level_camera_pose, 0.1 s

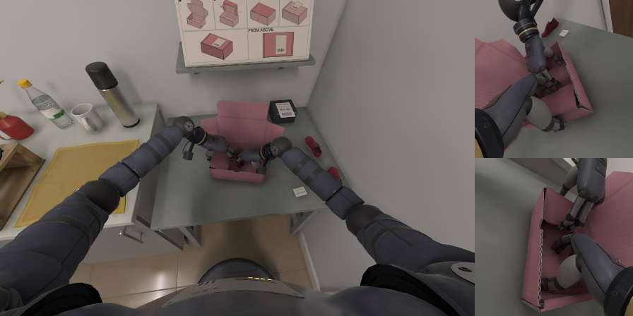R 48 656 423, -1 100 -1, -86 -1 51, 64, tips 15 5 124, 24 85 125, 6 82 124, -10 41 65, -21 39 58. L -71 614 442, 3 100 7, -100 3 -4, 68, tips 15 -5 124, 24 -88 125, 6 -88 125, -10 -40 66, -21 -39 59. Base. Head -3 54. Camera 672, 0 81 59, 100 0 0
R512664356499600499414499551064t500500500i500500500m500500500r500500500l500500500 L482653360503600507400503496068t500500500i500500500m500500500r500500500l500500500 B500500500 E500500

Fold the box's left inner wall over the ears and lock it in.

R513669355499600498414500551062t500503501i499500500m500502501 L483654361503600507400503496062t500494500i500505500l501500499 E499500
